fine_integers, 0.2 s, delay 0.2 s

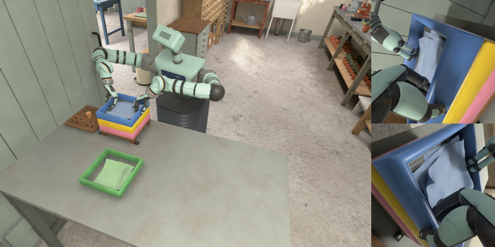R 582 -173 144, 49 -22 -84, -4 96 -28, 8, tips 13 29 104, 19 49 105, 4 50 105. L 542 20 145, 45 10 -89, -20 98 1, 6, tips 12 -31 105, 17 -49 106, 3 -50 106. Base. Camera 1273 677 858, -69 -35 -63, -49 87 4
58188,-17307,14394,-1499,26157,-3547,765,1272,2895,10397,1898,4881,10489,360,4959,10519,54180,1978,14507,-2665,26505,725,607,1227,-3111,10469,1720,-4939,10559,274,-5017,10563,0,0,0

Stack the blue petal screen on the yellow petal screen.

58137,-17327,13923,-1487,26134,-3654,0,1460,5409,9286,1686,3380,9797,421,4134,10140,54132,2009,14106,-2669,26501,733,0,1565,-5859,9110,1652,-3024,9685,359,-3997,10093,2,-2,-1
